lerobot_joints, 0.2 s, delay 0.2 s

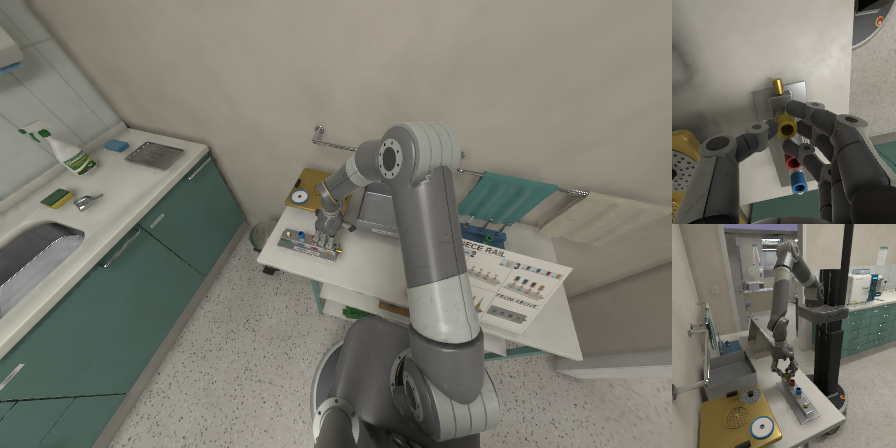R joints -28 47 16 101 -23 42 -129, 457 363 88, -8 2 -100, -97 21 9, 21, tips 0 -19 174, 30 10 173, 0 25 178, -30 9 173. Torso joints 845. Base. Camera 9 180 903, 54 19 -82, 33 -95 0
{"j1.pos": -28.2, "j2.pos": 46.9, "j3.pos": 15.6, "j4.pos": 101.4, "j5.pos": -23.4, "j6.pos": 42.3, "j7.pos": -129.1, "grip.pos": 14, "thumb_x.pos": 0.0, "thumb_y.pos": -19.3, "thumb_z.pos": 173.8, "index_x.pos": 30.3, "index_y.pos": 10.2, "index_z.pos": 173.1, "middle_x.pos": 0.0, "middle_y.pos": 25.2, "middle_z.pos": 178.0, "ring_x.pos": -30.3, "ring_y.pos": 9.2, "ring_z.pos": 173.3, "t1.pos": 844.9, "forward.pos": 0.0, "left.pos": 0.0, "turn_left.pos": 0.0}

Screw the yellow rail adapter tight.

{"j1.pos": -34.8, "j2.pos": 43.6, "j3.pos": 6.0, "j4.pos": 106.3, "j5.pos": -6.1, "j6.pos": 33.8, "j7.pos": -92.4, "grip.pos": 4, "thumb_x.pos": 0.0, "thumb_y.pos": 2.3, "thumb_z.pos": 164.1, "index_x.pos": 30.3, "index_y.pos": 5.8, "index_z.pos": 173.0, "middle_x.pos": 0.0, "middle_y.pos": 2.4, "middle_z.pos": 171.2, "ring_x.pos": -30.3, "ring_y.pos": 5.5, "ring_z.pos": 173.2, "t1.pos": 844.3, "forward.pos": 0.0, "left.pos": 0.0, "turn_left.pos": 0.0}
